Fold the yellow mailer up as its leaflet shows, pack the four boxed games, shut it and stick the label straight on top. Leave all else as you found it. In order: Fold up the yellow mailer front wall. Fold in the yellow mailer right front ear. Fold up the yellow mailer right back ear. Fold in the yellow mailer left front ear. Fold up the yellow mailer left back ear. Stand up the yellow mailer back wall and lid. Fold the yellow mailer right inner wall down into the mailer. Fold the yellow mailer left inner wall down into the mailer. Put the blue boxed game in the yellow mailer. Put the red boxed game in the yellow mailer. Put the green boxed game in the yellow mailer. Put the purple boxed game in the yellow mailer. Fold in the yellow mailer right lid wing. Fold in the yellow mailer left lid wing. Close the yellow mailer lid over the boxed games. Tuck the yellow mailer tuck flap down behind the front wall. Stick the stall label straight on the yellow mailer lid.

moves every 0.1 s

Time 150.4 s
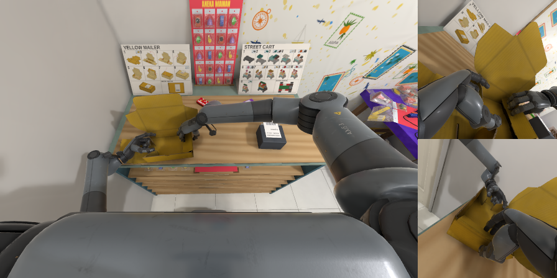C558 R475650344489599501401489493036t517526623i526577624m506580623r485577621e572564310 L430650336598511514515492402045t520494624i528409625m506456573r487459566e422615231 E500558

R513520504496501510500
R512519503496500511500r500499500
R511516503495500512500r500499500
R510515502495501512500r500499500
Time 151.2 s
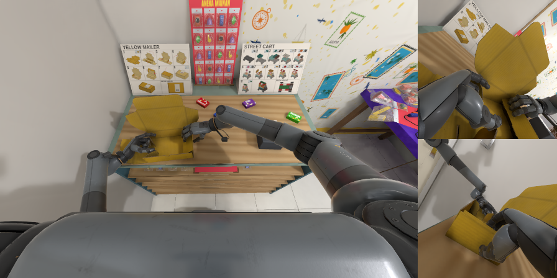C558 R477652344453588494412452495037t517527623i527580625m506582625r484581621e579587295 L430650336598511514515492402045t520494624i527411625m506456573r487459566e422615230 E500558

hold
hold
hold
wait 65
R502504502t500499500
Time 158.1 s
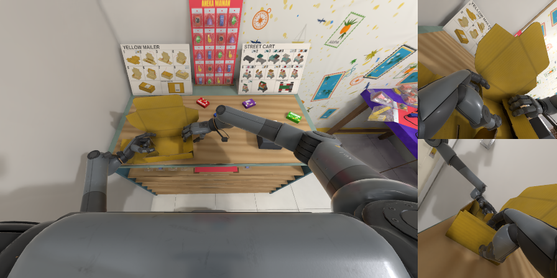C558 R477652344453588494412453495037t517527623i527580625m506582625r484582621e579587295 L430650336598511514515492402044t520494624i527411625m506456573r487459566e422615230 E500558

R500503501t500496500i499494499m500494499
R498501501t499491501i500497500m500497500r500498500 L499506500500500500500
R497500501t500489501i500499500m500499500r500498500 L499505500502500500500
Ri500501500m500499500 L499505499502500499500
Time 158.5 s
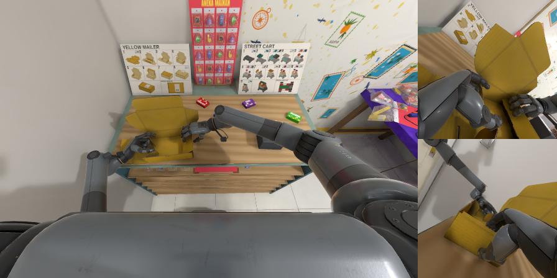C558 R476652344454588494412454495043t517519624i526578625m506579625r484580621e578586296 L430650336598511515515494401045t521495624i527411625m506456573r487459566e422615229 E500558

Ri500501500
Rt500498500
hold
hold
L499504499501500500500
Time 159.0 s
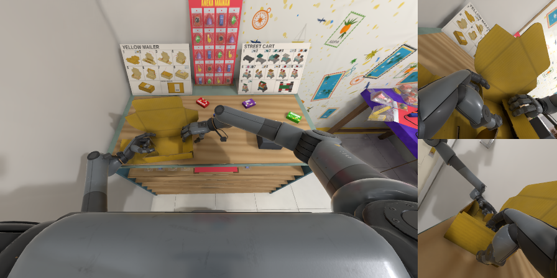C558 R476652343454588493412454495048t517515624i526579625m506579625r485579621e578586295 L430650335598511515516495401045t521494624i527411625m506456573r487459566e422615229 E500558

L499503499503500500500
Rm500499500 L499503499503501500500
L499502499503501501500t495503500
hold
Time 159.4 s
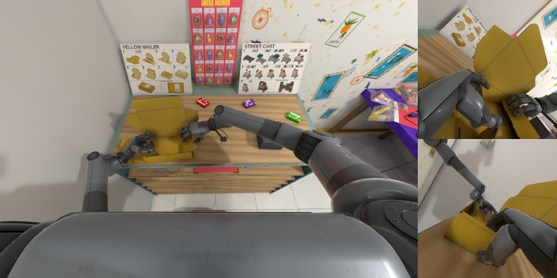C558 R476652343454588493412453495048t517515624i526579625m506579625r485579621e578586295 L430650335598511515515499401044t522493624i527411625m506456573r487459566e423616230 E500558

hold
Rm500498500 L499503499498500500500t494504499m500500502r500500501
R499500500t500499500i500501500m500499500r500501500 L499504499495500499500t493505499
R499497499501501500500e504496502 L499505498495500499500t493506499m500500502
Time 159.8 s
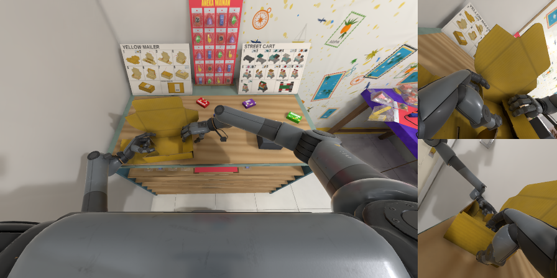C558 R476652343454588493412453495048t517514624i526579625m506579625r485579621e578586295 L430650335598510515515495401044t521494624i527410625m506456575r487459566e422615230 E500558

R498493498502501501500t499500500i500500499r500500499e508495501 L499505498496500500500t493506499
R498493497502501502500i500499500r500499500e508497499 Lt493506499
R497494497502501502500t500503500i500497500r500497500e507500497 Lt492505499
R498497499501501502500t501505499m500498499r501494500e504502496 Lt492505499
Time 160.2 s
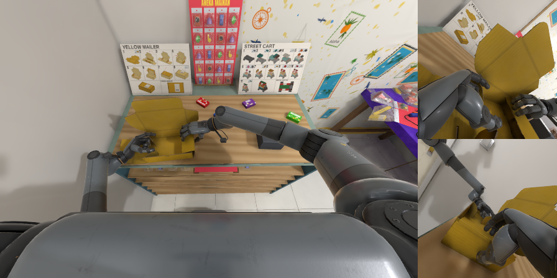C558 R475648342451587498413451495048t516514624i526578625m506579625r485578621e582584295 L430650336598511515516493402048t519497624i527410625m506456575r487459566e422615229 E500558

R498499500500500503500t501507499i500497500e501505496
R498500500499500503500t500508499m500498500r500496500 Lt491504499
R498499500499500503500m500498500
R498499501500500502500i500498500r500498500
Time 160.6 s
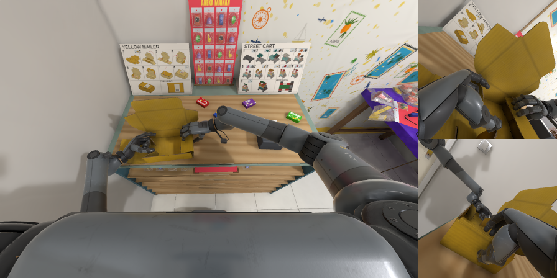C558 R475648342448585497415447496044t517516623i526576625m506577624r485574621e582586294 L430650336598511515516492402049t518498624i528410625m506456575r487459566e422615229 E500558

Rt500507500i500497500m500498500r500499500 Lt491503498
R498500501m500498500 L498507498499501500500
Rt500507499m500498500r500499500 Lt491503498
Rt500508499i500497500m500497500 Lt491504499m500499499
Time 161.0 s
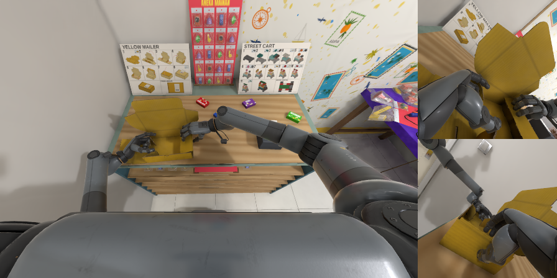C558 R475648342447585497415447496041t517517624i526575625m506575624r485573621e582587293 L430650336598511515516492402047t518497623i528410625m506456575r487459566e422615229 E500558

hold
Rt500508499r500499500 Lt491504499
hold
Rr500499500
